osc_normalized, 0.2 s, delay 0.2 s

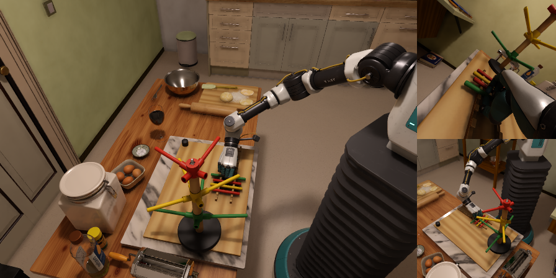R 326 -451 783, 25 23 -94, 69 63 34, 1, tips 18 35 105, 19 57 107, 6 44 72, -10 40 63, -21 39 57. Base. Camera 802 108 1712, -40 -61 -69, -82 58 -3

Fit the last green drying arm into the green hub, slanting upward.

[0.005, 0.002, 0.045, 0.000, 0.000, 0.000, 1.00, 0.000, 0.000, 0.000, 0.000, 0.000, 0.000, 0.000, 0.000, -0.010, 0.000, 0.000, -0.010, 0.000, 0.000, 0.000, 0.000, 0.000, 0.000]
